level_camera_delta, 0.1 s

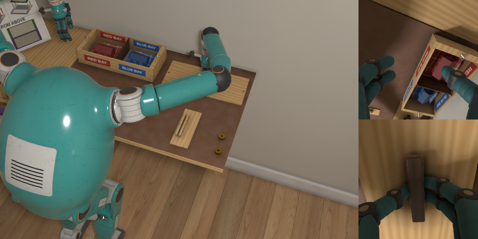R 173 1323 1402, 1 100 -1, 31 1 95, 14, tips 0 -18 145, 12 13 146, -12 13 146. L -419 1135 1459, 17 98 0, 2 0 100, 65, tips 0 41 146, 12 -41 147, -12 -40 147. Base. Camera 1349, 3 75 66, 100 -4 0

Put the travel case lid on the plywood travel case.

R500490500500500500486t500527486i500479490m500479490 L500500500500500500501t500500500i500500500m500499500 B500500500
